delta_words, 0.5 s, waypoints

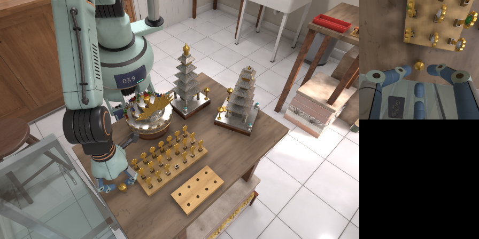R -193 586 280, 0 100 1, 33 1 -94, 33, tips 0 -24 146, 21 12 146, -21 12 147. Base. Camera 655, -2 76 65, 100 3 0

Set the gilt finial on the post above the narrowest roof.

R down 41 near 1 tipaway 0 open 1t500500500i500500500m500500500
